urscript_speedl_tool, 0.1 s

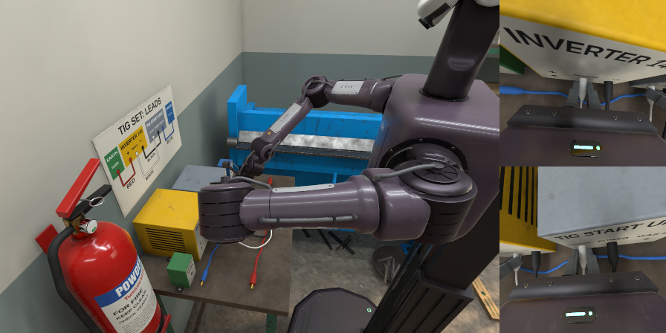R -115 712 768, -59 81 -7, 16 21 96, 13. L -141 711 602, -53 82 23, 17 -17 97, 13. Base. Camera 756, -1 57 82, 100 1 0

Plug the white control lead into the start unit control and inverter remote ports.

speedl(in_tool([-0.021, -0.001, -0.014, 0.00, 0.00, 0.00]), a=5) # right
rq_move(255) # right
speedl(in_tool([-0.016, -0.009, -0.011, 0.00, 0.00, 0.00]), a=5) # left
rq_move(255) # left
set_base([0.005, -0.003, 0.01])
